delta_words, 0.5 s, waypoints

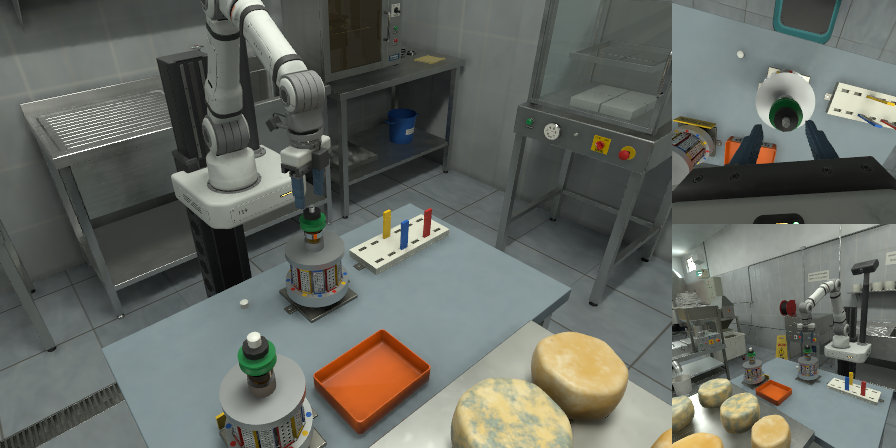R -74 495 882, -1 100 0, 55 0 83, 56. Base. Camera 777, -2 54 84, 100 4 0

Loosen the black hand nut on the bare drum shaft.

R right 3 down 40 away 1 cw 8 B500500500
